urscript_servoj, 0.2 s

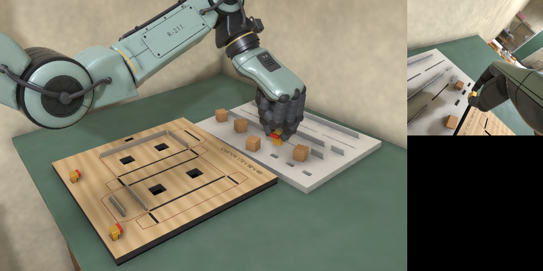R joints 4 41 65 -38 -101 77, 733 -168 87, 1 0 -100, 0 -100 0, 3, tips 19 40 148, 21 72 150, 9 53 78, -13 49 70. Torso joints 623. Base. Camera 176 -535 447, 61 63 -48, 70 -72 -5
servoj([0.0701, 0.7169, 1.1406, -0.6572, -1.7542, 1.3464])
rq_move(248)
set_thumb([0.019, 0.040, 0.148])
set_index([0.021, 0.072, 0.150])
set_middle([0.009, 0.053, 0.078])
set_ring([-0.013, 0.049, 0.070])
set_torso([0.623])
set_base([0.000, 0.000, 0.0000])

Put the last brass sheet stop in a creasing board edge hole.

servoj([0.0209, 0.6216, 1.3329, -0.6485, -1.7764, 1.1990])
rq_move(255)
set_thumb([0.021, 0.052, 0.145])
set_index([0.023, 0.060, 0.146])
set_middle([0.009, 0.054, 0.076])
set_ring([-0.013, 0.050, 0.068])
set_base([0.000, 0.000, -0.0004])
